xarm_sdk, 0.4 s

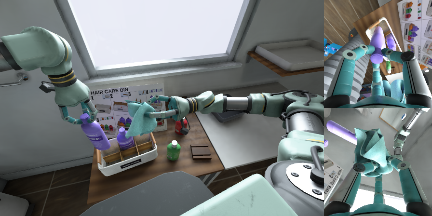R 407 -111 371, 9 99 7, -1 -7 100, 12, tips 0 -1 146, 15 12 150, -17 12 143. L 484 97 357, -5 3 -100, 100 -8 -5, 21, tips 0 17 145, 20 -6 146, -11 -13 145. Base. Head -23 46. Camera 101 -33 722, 64 -27 -72, -39 -92 0
right.set_servo_cartesian([407.1, -110.6, 370.9, 86.0, 0.3, 174.9])
right.set_gripper_position(69)
right.move_thumb(0.0, -0.6, 145.7)
right.move_index(15.0, 12.2, 149.6)
right.move_middle(-17.4, 12.5, 142.7)
left.set_servo_cartesian([484.0, 96.7, 357.3, -177.3, -1.3, 85.3])
left.set_gripper_position(123)
left.move_thumb(0.0, 17.0, 145.4)
left.move_index(19.9, -5.7, 146.2)
left.move_middle(-11.4, -12.8, 144.8)
base.move(0.0, 0.0, 0.0)
head.move(-23.0, 45.8)

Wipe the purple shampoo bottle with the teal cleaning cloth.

right.set_servo_cartesian([407.3, -110.8, 370.7, 86.0, 0.2, 174.9])
right.set_gripper_position(121)
right.move_thumb(0.0, 24.6, 127.5)
right.move_index(-24.5, -14.2, 117.3)
right.move_middle(0.4, -0.3, 130.9)
left.set_servo_cartesian([508.1, 85.6, 322.8, -177.8, -2.0, 110.5])
left.set_gripper_position(32)
left.move_thumb(-1.0, -5.2, 133.0)
left.move_index(-16.1, 5.3, 123.2)
left.move_middle(14.6, 7.2, 122.8)
base.move(0.0, 0.2, 0.0)
